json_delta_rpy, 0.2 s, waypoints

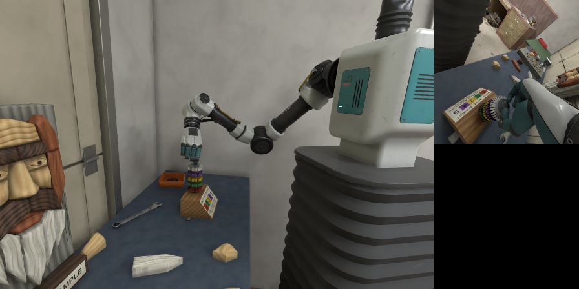R 447 -285 1019, 7 0 -100, -2 100 0, 5, tips 18 32 107, 18 61 108, 7 43 74, -10 40 66, -22 39 59. Base. Camera 494 480 1275, -17 -96 -23, -99 16 4

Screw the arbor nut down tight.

{"arm": {"position": {"x": -0.5, "y": 0.3, "z": 0.4}, "rotation": {"roll": -0.3, "pitch": 1.7, "yaw": -18.9}, "grip": 0.00, "thumb": {"thumb_x": 0.7, "thumb_y": 5.3, "thumb_z": -3.8}, "index": {"index_x": 0.7, "index_y": -7.2, "index_z": -3.5}, "middle": {"middle_x": 0.0, "middle_y": 0.0, "middle_z": -3.0}, "ring": {"ring_x": 0.0, "ring_y": 0.0, "ring_z": -3.0}, "little": {"little_x": 0.0, "little_y": 0.0, "little_z": -3.0}}, "base": {"forward": 0.0, "left": 0.1, "turn_left": 0.0}}
